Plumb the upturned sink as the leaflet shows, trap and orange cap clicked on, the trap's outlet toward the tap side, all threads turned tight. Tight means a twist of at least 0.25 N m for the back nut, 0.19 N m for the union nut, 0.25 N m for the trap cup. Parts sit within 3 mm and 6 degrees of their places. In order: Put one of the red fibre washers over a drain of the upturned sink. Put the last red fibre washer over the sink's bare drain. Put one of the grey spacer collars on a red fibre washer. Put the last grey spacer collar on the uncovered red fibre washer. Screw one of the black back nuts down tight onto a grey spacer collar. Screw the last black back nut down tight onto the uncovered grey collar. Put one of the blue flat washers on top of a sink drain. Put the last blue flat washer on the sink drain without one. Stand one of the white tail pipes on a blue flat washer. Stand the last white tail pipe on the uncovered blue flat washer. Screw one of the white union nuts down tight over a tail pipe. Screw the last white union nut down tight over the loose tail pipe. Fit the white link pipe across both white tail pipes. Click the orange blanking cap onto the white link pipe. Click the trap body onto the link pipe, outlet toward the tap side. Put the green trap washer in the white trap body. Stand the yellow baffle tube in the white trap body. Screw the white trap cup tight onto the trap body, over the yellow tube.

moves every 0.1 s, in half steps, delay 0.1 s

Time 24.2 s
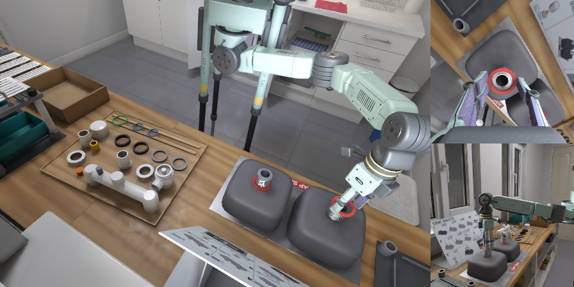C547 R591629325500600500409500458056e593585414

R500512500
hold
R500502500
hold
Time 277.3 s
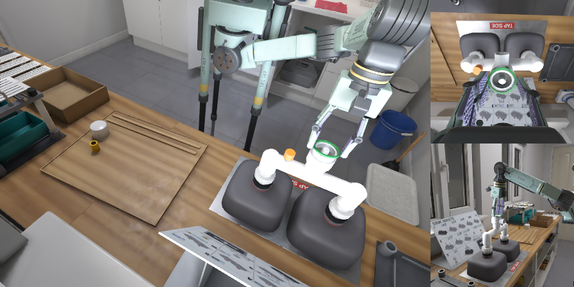C547 R568588338494599488588500453057e593568423

R500502497
R498502496
R497502497505500497500
R497504497511500493500
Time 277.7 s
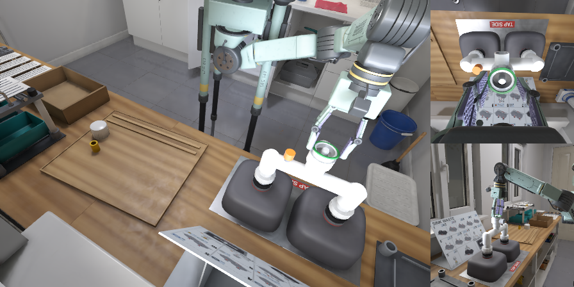C547 R568589337494599489588500453057e593568422

R497504497515500492500
R500506497518500491500
hold
R500502500505500497500
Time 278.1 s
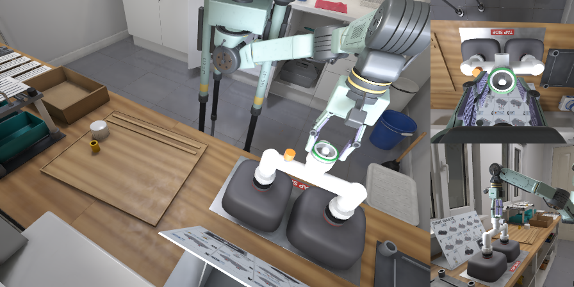C547 R568590337499600500588500452057e588566417

hold
hold
hold
R500506500
R500510500
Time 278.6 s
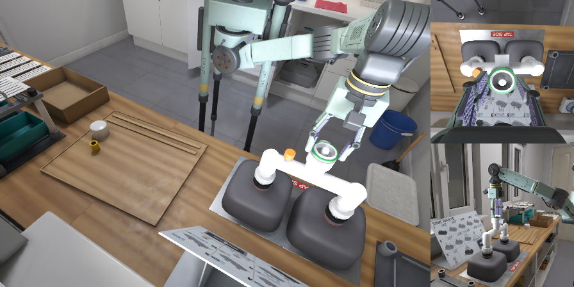C547 R568590337500600500588500452057e588566417

R500512500
R500510500
hold
hold
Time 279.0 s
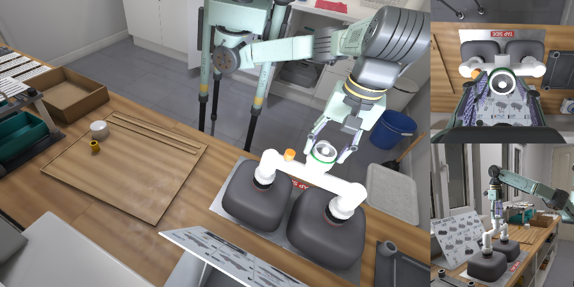C547 R568592337500600500588500452057e588567417

hold
R500502500500500500511
hold
hold
hold
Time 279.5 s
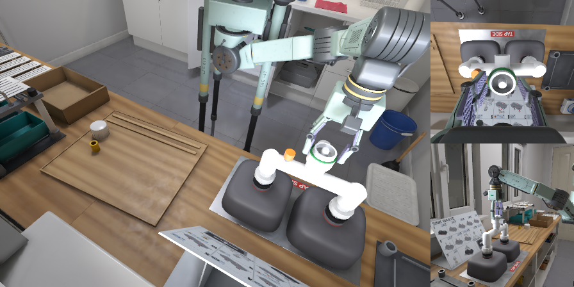C547 R568592337500600500588500452065e588567417

hold
hold
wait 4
R500488500
R500474500
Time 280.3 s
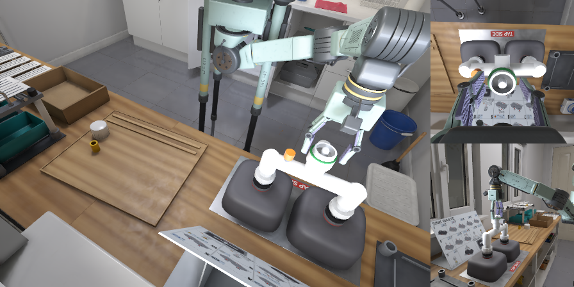C547 R568592337500600500588500452068e588567417

R493456502
R482446503
R450446510
R416456518500500500470e473464498
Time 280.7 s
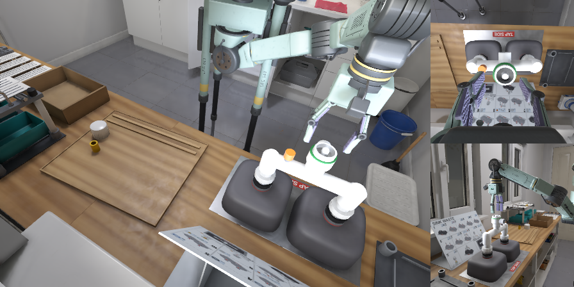C547 R565582338500600500588500453068e585563416

R391476523e476470501
R383496527
R380516530
R380526530
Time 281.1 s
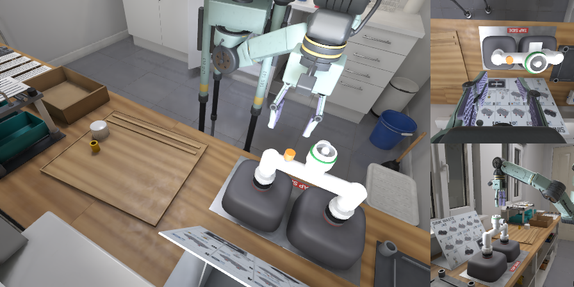C547 R542579343500600500588500452054e580557415

R385534534
R385540534
R389546535
R388550536e476518464
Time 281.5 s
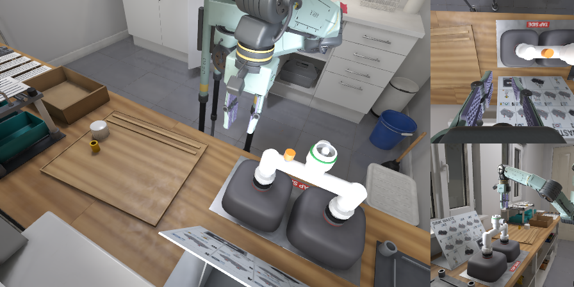C547 R517586350501600500588499452038e576556412

R392550537e474532454
R394552539
R394554539
R394554539e451522456
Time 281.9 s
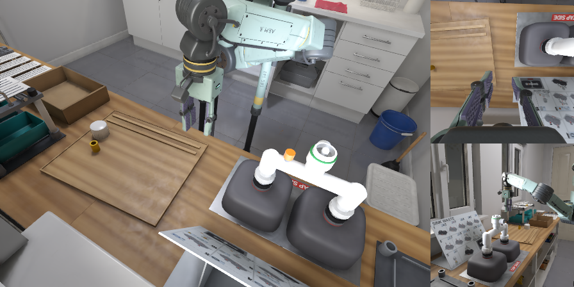C547 R491599359501600500588500452038e567560402

R395554540e446538446
R395558540
R397558541
R396556543
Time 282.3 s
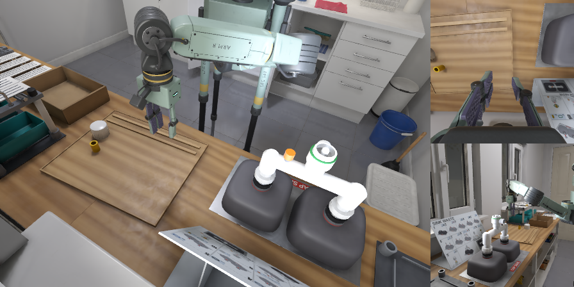C547 R471609366500600500588500453038e557565394

R397554541e420524464
R397556541e414546459
R395558540e409544465
R395558540
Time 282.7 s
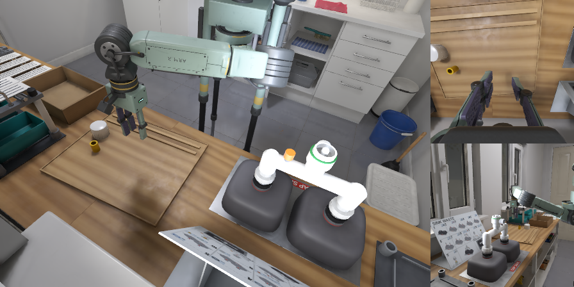C547 R446623376501600500588500452038e535573384

R396558543
R396558543
R397556541
R401554539
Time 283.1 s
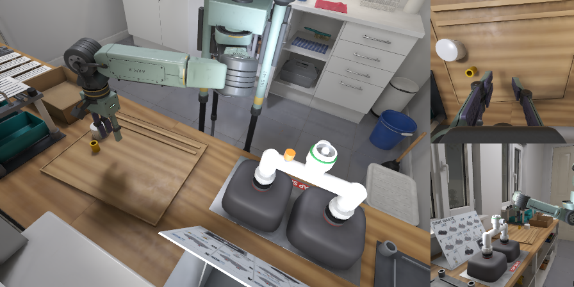C547 R424635385501600500588500452038e514577382

R409550536
R426542529
R449528520
R467516511
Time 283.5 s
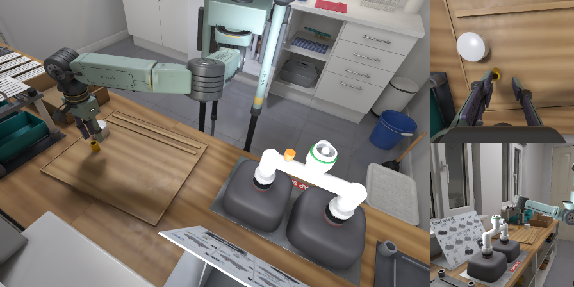C547 R409644392501600500588500452038e500581384

R486508504
hold
hold
hold
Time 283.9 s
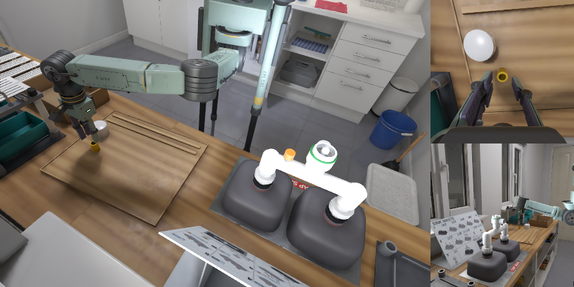C547 R406646393500600500588500452038e496583385

hold
R498510499
R498522499
R500534500
R500540500
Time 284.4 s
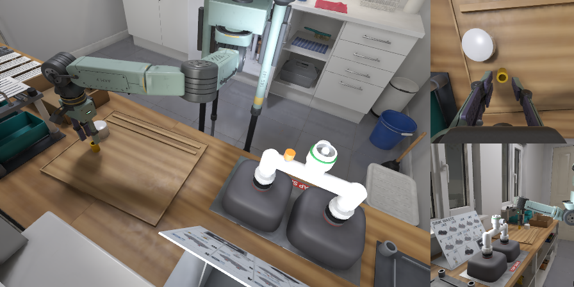C547 R406648393500600500588500452038e496584384

R500534500
R500524500
hold
hold
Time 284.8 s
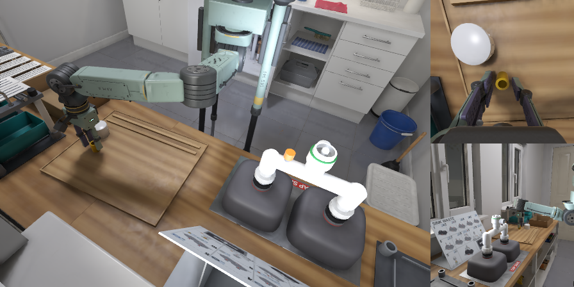C547 R406655393500600500588500452038e495587384

R500500500
R500500500500500500482
hold
hold
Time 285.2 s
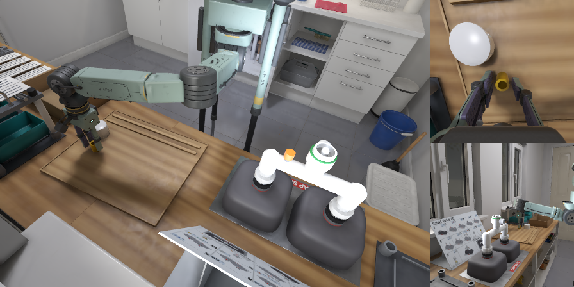C547 R406655393500600500588500452036e495587384

hold
hold
hold
hold
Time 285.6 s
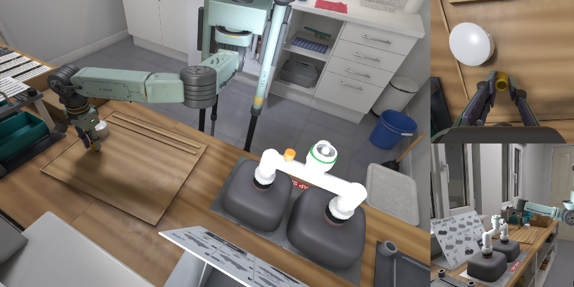C547 R406655393500600500588500452023e495587384

R500500500500500500495
hold
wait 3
R501488498
R504470498
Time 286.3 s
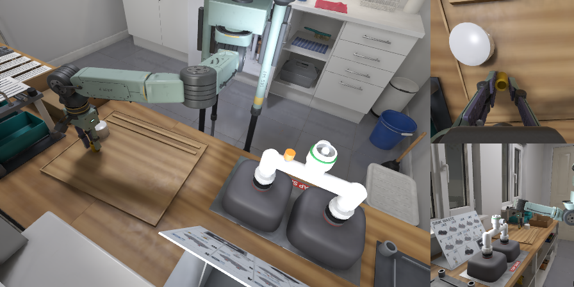C547 R406655393500600500588500452023e495587384

R518444491
R534426482
R563418469
R583420461e583466492
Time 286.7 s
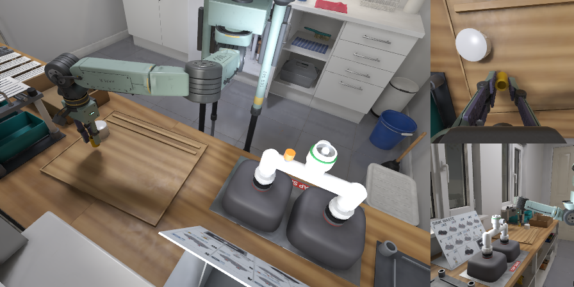C547 R409645391500600500588500452023e500582384

R597428454
R604434452
R608440453
R610446454
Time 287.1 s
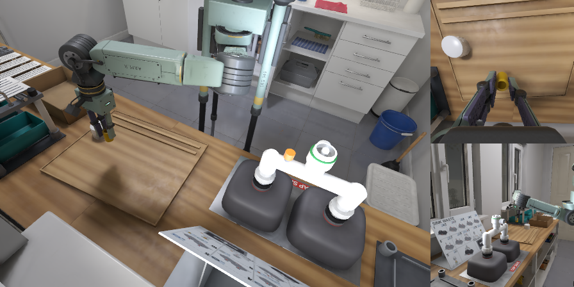C547 R429629382499600500588501452023e520574383

R613450454
R614450455
R617450455
R616450456e587496527
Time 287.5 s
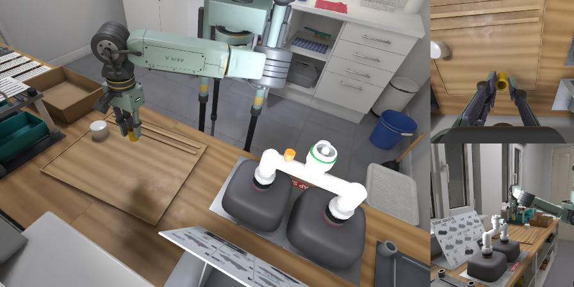C547 R456616371499600500588501452023e546570387

R617452458e583500529
R616454459
R617452461
R616454462
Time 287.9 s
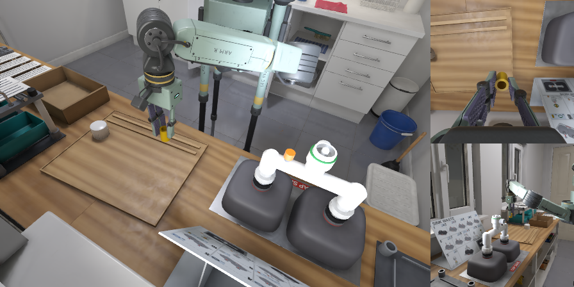C547 R480606362499600500588501452023e564569395

R620452463
R618454466
R619454465
R619454465e541476548
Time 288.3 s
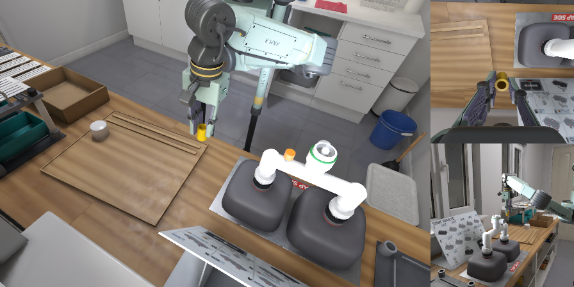C547 R503597356499600500588501452023e574569401

R621456466e535470551
R618458469
R619462467
R622464467e517482530
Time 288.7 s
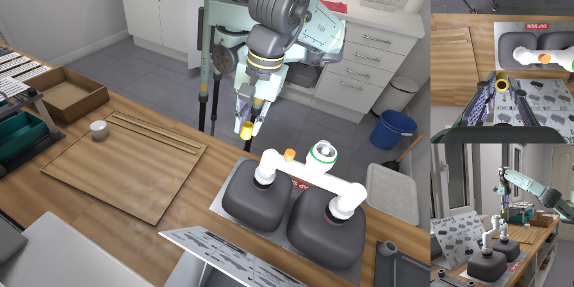C547 R531586348499600500588501452023e583565412

R617472468e509474529
R611478468e502474523
R600488469e498484514
R581494472e496490505
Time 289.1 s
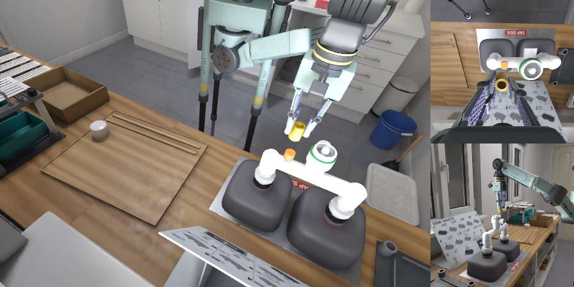C547 R554580342499600501588501452023e584561416

R558498478e496496499
R537502484e497498497
R516504490
R504502495
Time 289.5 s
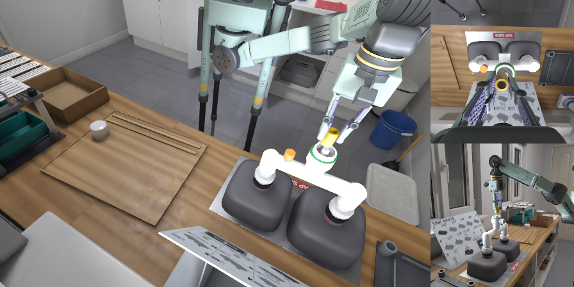C547 R567580338499600500588501452023e583560417

hold
hold
hold
R500506500
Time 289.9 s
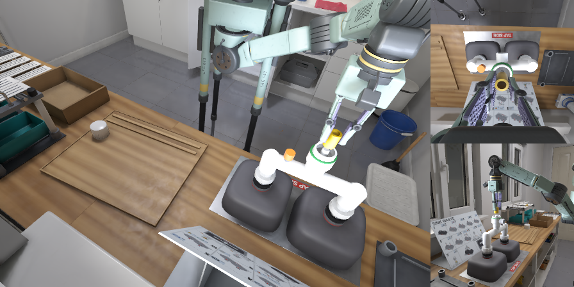C547 R568580337500600500588500452023e583559416

R500514500
R500518500
R500516500
R500514500
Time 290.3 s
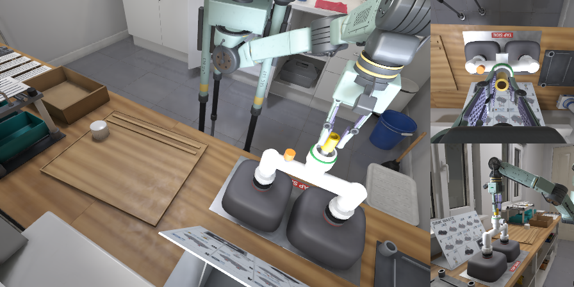C547 R568583337500600500588500452023e584561417

R501514498
R500514500
R500514500
R500514500
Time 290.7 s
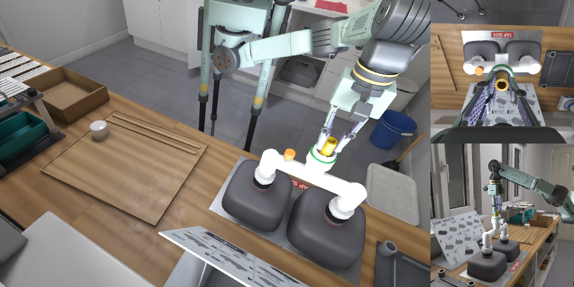C547 R568586337500600500588500452023e585562417

R500510500
R500506500
hold
hold
R498504499500500500513
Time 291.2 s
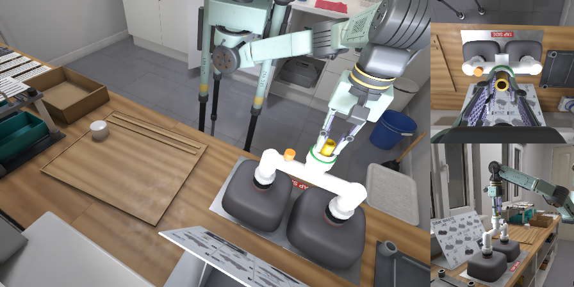C547 R568587337500600500588500452023e586563418

hold
hold
hold
R502498501
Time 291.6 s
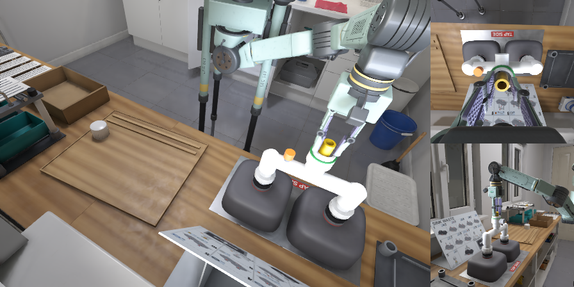C547 R568588337500600500588500452036e586563417

hold
hold
hold
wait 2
R500488500
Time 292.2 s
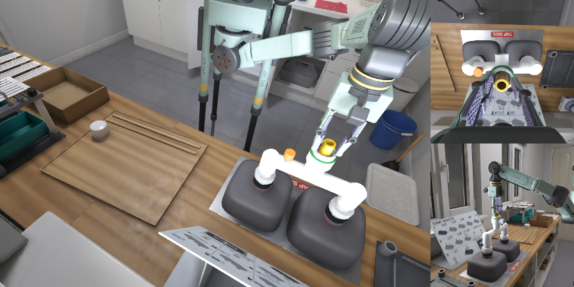C547 R568588337500600500588500452036e587563418

R498472499
R487452497500496500500
R470446495500492500500
R434456494500486500500
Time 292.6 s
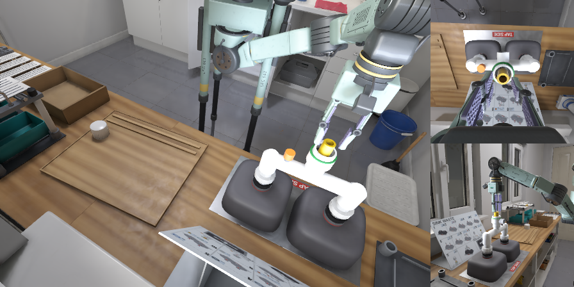C547 R566580337500600500589500454036e584560416

R402480495500482500533
R380502503500480500500e469480487
R374520516500478500500e478484492
R380530530500476500500
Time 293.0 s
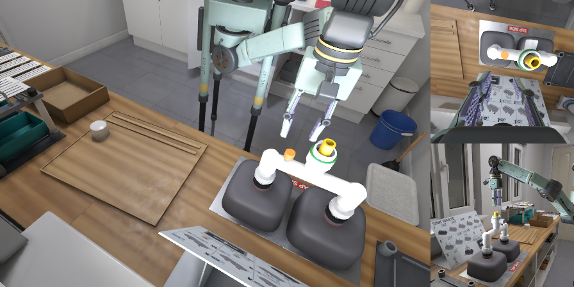C547 R545577337500600500594500466047e576555412

R383538539500478500500
R385544549500478500500e500518484
R391546554500478503500e500522482
R394550557500478503500e497528476
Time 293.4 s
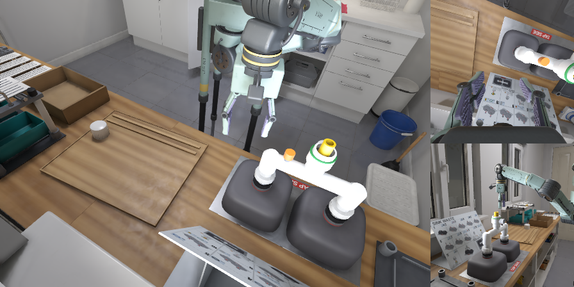C547 R520586346501600500599499483069e574555411

R397550562502478501500e491524474
R398552565502476501500e484514476
R401552568502476501500e477522468
R401552568500478503500e471524463
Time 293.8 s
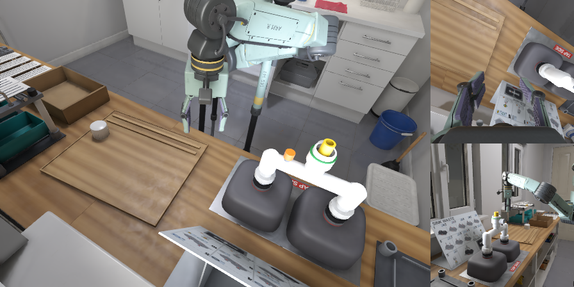C547 R498596359501600500600499500069e572559406

R401552568500478503500e462532455
R402552569502478501500e452522457
R399554569502476501500e441524455
R400552565500476500500e434524454
